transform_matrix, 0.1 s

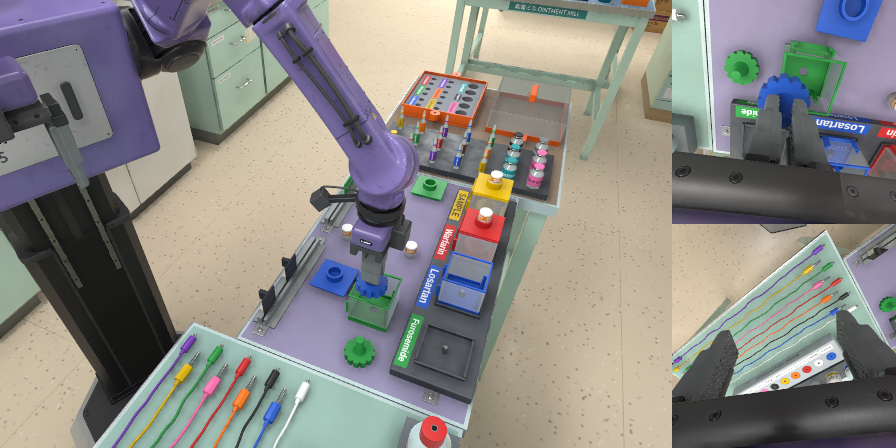R 355 -48 410, 0 0 -100, 0 100 0, 94. L 499 324 144, -1 -1 -100, -42 91 -1, 12. Base. Camera 840 -46 704, -56 48 -68, 65 76 0
right matrix: -1.000 0.001 0.001 0.355 0.001 1.000 0.001 -0.048 -0.001 0.001 -1.000 0.410; gripper: 0.094
left matrix: -0.905 -0.424 -0.006 0.499 -0.424 0.905 -0.012 0.324 0.011 -0.008 -1.000 0.144; gripper: 0.012
base: 0.000 0.000 0.000

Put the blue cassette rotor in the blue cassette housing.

right matrix: -1.000 0.001 0.000 0.355 0.001 1.000 0.000 -0.047 0.000 0.000 -1.000 0.410
left matrix: -0.909 -0.418 -0.004 0.532 -0.418 0.909 -0.005 0.397 0.006 -0.003 -1.000 0.146; gripper: 0.000
